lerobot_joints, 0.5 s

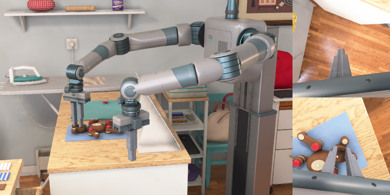R joints 84 25 -103 56 -86 74 -3, 771 -248 53, 0 0 -100, 57 -82 0, 24. L joints 90 34 -104 62 -83 77 -54, 756 330 110, 0 0 -100, -99 -15 0, 0. Torso joints 795. Base. Camera 1329 1540 736, -44 -85 -29, -89 46 -1
{"right_j1.pos": 84.4, "right_j2.pos": 24.7, "right_j3.pos": -103.2, "right_j4.pos": 56.2, "right_j5.pos": -85.9, "right_j6.pos": 73.9, "right_j7.pos": -3.3, "right_grip.pos": 19, "left_j1.pos": 90.0, "left_j2.pos": 34.0, "left_j3.pos": -104.2, "left_j4.pos": 62.2, "left_j5.pos": -83.4, "left_j6.pos": 77.3, "left_j7.pos": -53.8, "left_grip.pos": 0, "t1.pos": 795.5, "forward.pos": 0.0, "left.pos": 0.0, "turn_left.pos": 0.0}

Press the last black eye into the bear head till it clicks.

{"right_j1.pos": 87.0, "right_j2.pos": 29.6, "right_j3.pos": -103.3, "right_j4.pos": 64.7, "right_j5.pos": -86.4, "right_j6.pos": 75.2, "right_j7.pos": 0.1, "right_grip.pos": 19, "left_j1.pos": 90.0, "left_j2.pos": 34.0, "left_j3.pos": -104.2, "left_j4.pos": 62.3, "left_j5.pos": -83.4, "left_j6.pos": 77.3, "left_j7.pos": -53.7, "left_grip.pos": 0, "t1.pos": 795.4, "forward.pos": 0.0, "left.pos": 0.1, "turn_left.pos": 0.0}
